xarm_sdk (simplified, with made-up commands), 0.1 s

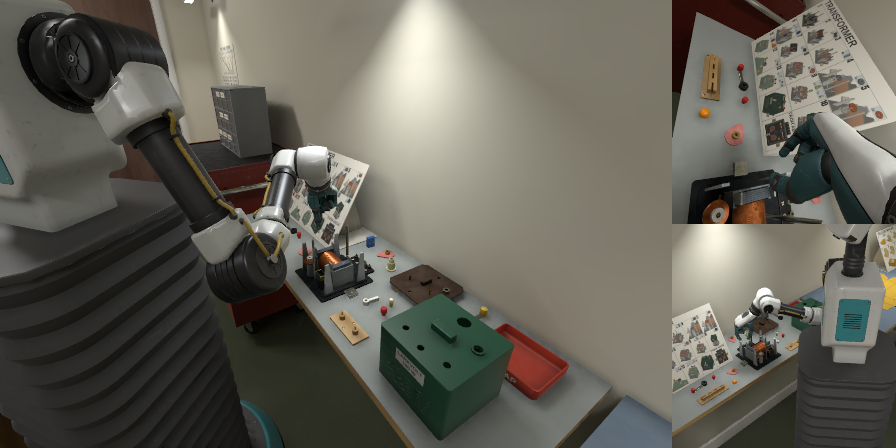R 404 -298 946, 1 -3 -100, 96 28 0, 12, tips 15 28 124, 15 66 125, 7 44 75, -10 40 66, -21 39 60. Base. Camera -339 -614 1333, 84 30 -44, 32 -95 -3
arm.set_servo_cartesian([404.2, -298.4, 946.3, 179.9, 1.6, 106.0])
arm.set_gripper_position(107)
arm.move_thumb(14.7, 27.7, 124.3)
arm.move_index(15.0, 65.9, 125.3)
arm.move_middle(6.6, 43.6, 74.7)
arm.move_ring(-9.6, 40.2, 65.8)
arm.move_little(-21.4, 38.8, 59.6)
base.move(0.0, 0.0, 0.0)

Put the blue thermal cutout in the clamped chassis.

arm.set_servo_cartesian([422.3, -325.0, 938.3, 180.0, 2.7, 109.5])
arm.move_index(14.8, 66.1, 125.2)
arm.move_middle(6.5, 43.7, 74.4)
arm.move_ring(-9.7, 40.4, 65.7)
arm.move_little(-21.2, 38.7, 59.6)
base.move(0.1, 0.1, 0.0)
